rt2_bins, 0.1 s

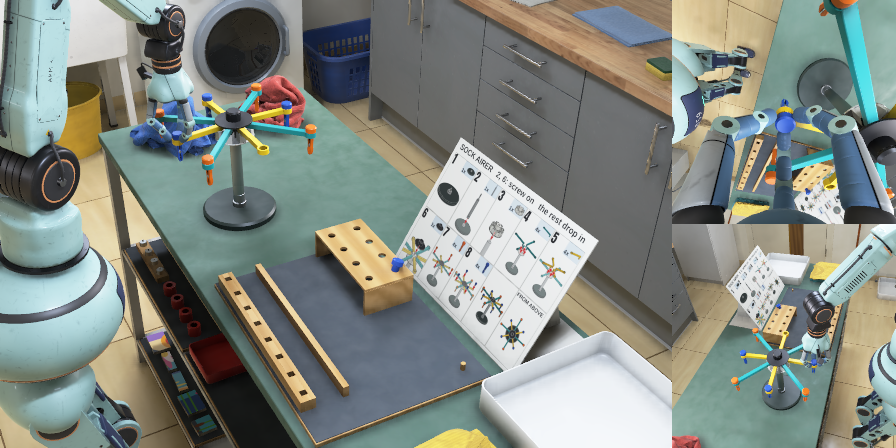R 312 194 247, 2 -1 -100, 99 -15 2, 23, tips 0 -18 147, 18 10 147, -17 10 147. Base. Camera -159 -1459 1158, 38 73 -56, 89 -46 0

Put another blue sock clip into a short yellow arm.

0 130 125 137 128 129 127 182 128 126 128 130 129 128 126 129 128 128 128 128
